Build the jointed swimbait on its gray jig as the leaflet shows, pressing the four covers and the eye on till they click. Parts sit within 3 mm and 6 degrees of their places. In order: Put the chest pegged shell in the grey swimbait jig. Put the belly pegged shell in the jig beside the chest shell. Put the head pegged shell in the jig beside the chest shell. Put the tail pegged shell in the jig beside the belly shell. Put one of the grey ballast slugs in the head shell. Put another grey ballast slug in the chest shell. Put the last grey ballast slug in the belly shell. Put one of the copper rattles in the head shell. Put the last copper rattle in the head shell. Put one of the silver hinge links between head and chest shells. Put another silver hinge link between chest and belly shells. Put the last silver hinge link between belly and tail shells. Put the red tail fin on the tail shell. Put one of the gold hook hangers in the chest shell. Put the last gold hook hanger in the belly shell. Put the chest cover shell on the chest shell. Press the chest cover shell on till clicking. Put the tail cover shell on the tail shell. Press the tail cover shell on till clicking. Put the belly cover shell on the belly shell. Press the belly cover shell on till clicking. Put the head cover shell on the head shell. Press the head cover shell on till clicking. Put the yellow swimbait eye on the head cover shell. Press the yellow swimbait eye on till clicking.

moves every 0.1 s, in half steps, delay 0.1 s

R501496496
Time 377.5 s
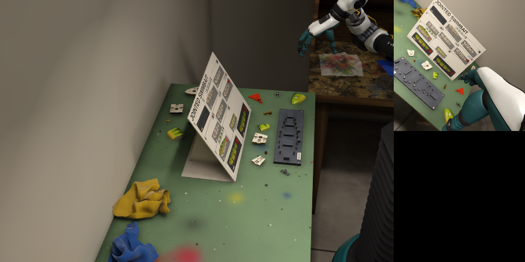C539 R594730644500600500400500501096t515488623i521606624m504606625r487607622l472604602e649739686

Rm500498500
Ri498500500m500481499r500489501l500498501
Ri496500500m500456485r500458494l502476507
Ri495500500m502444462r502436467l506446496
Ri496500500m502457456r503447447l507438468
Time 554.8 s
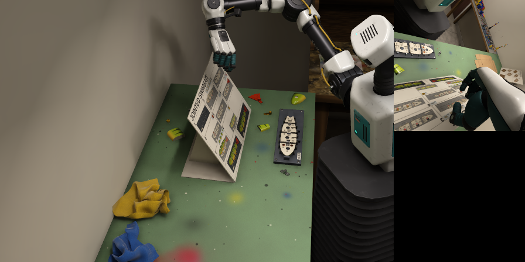C539 R503730631475596491546504411015t517526607i518568608m506544574r490540566l479539560e576695667

R422472558486528514500
R424498560486528514500
R424522560488526513500
R429548557489524512500
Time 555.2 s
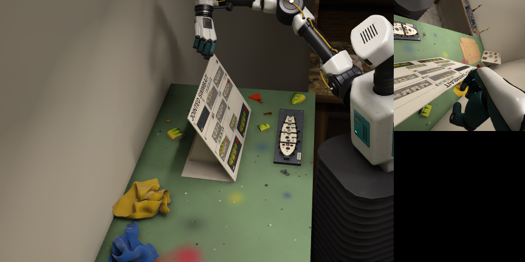C539 R486729644464593487527497404015t517526607i518568608m506544574r490540566l479539560e569699666

R436572552493524507500
R449590545496522504500
R461600541497520503500
R474606533500518500500
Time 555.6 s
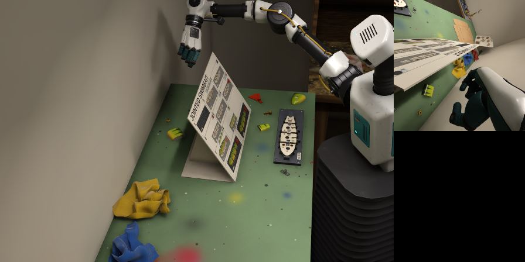C539 R474747654460591489512494401015t517526607i518568608m506544574r490540566l479539560e563709667

R484610529500516497500
R492610526501516496500
R499612524501514496500
R506608520501512496500
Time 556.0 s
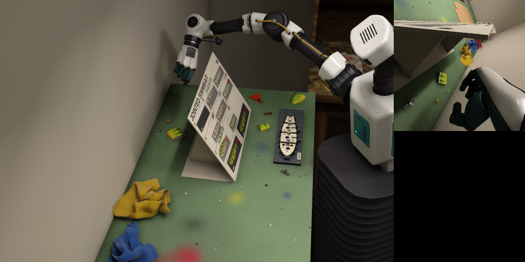C539 R471771661462592494500494400015t517526607i518568608m506544574r490540566l479539560e562718669

R512604517501512496500
R514592514501510496500
R514574508503506497500
R510546504
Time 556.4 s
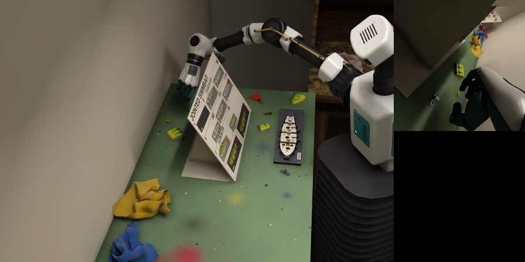C539 R473791664464593497494495400015t517526607i518568608m506544574r490540566l479539560e561725671

R506516500500502500500
hold
hold
hold
hold
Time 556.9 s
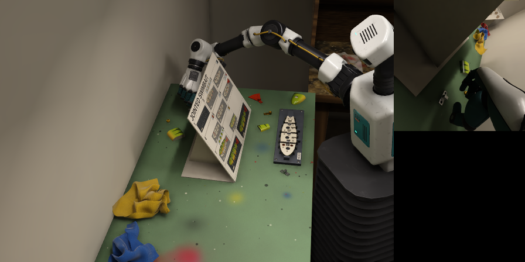C539 R473794664465593498493495400015t517526607i518568608m506544574r490540566l479539560e561725671

hold
R506494497
hold
R506494497
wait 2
R504506498
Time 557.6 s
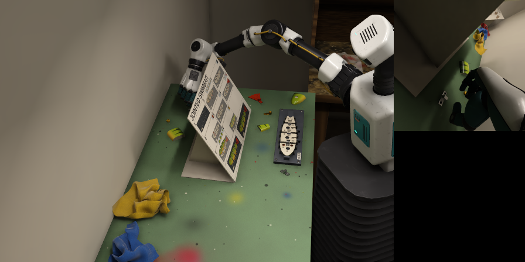C539 R473794664464593498493495400015t517526607i518568608m506544574r490540566l479539560e561725671

R504518498500498500500
R503526497
R504530496
R506528497
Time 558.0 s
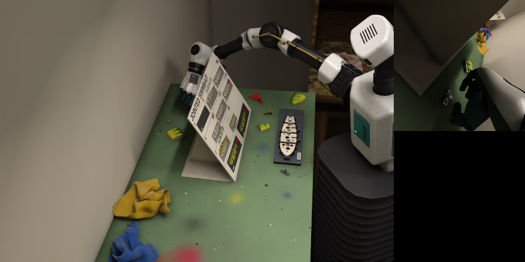C539 R473800664465594497494495400015t517526607i518568608m506544574r490540566l479539560e559727670

R506524497
R504516498
R504510498
R504502498
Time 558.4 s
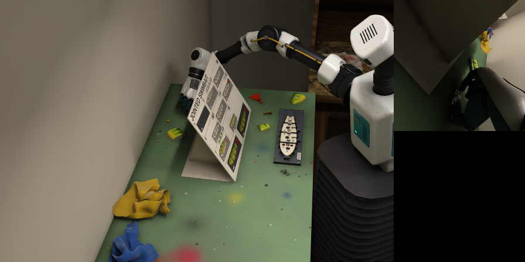C539 R473805664465594497494495400015t517526607i518568608m506544574r490540566l479539560e558729669

hold
Rt500505500i500494499
hold
hold
Rt501502500i501495500
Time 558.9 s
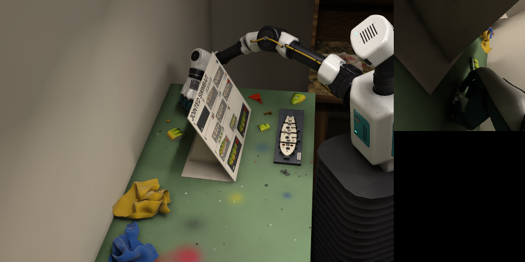C539 R473805664465594497494495400008t517530606i518563608m506544574r490540566l479539560e558729669

Ri501495500
Rt501501500
Rt500503500i500495500
Rt500504500i500495500
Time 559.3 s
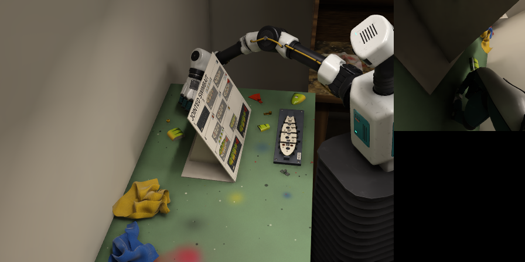C539 R473805664465594497494495400004t518532606i519558608m506544574r490540566l479539560e558729669

Rt500504500
Rt500500499i500500499
Rt500500499i500500499m500500497r500501498l500500498
Rt500501499i500498499r500500497
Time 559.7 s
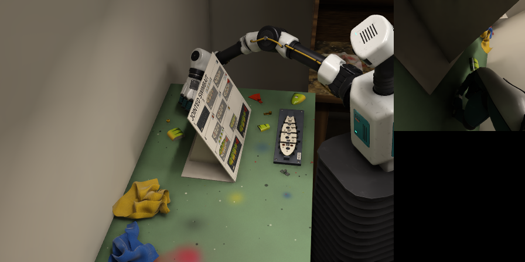C539 R473805664465594497494495400000t517535606i519555607m507544574r490540566l479539560e558729669

Rm500500497l500500497
R504490498m500500497r500500497
R504482498t500502499m500500497l501501498
R504470498i500498499r500501498
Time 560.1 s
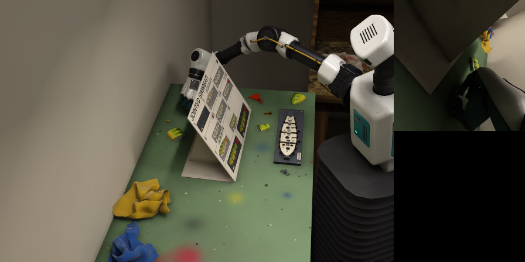C539 R473804664465594497494495400000t517535606i519554607m507544570r490540562l478539557e558728669

R506460497l500501499
R504452496l500500499
R503454497
R504468498
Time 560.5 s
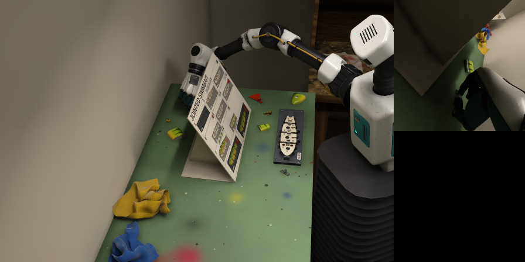C539 R473797664464593497494495400000t517535606i519554607m507544569r490541561l478540555e561726671

hold
hold
hold
R503466497501496501500
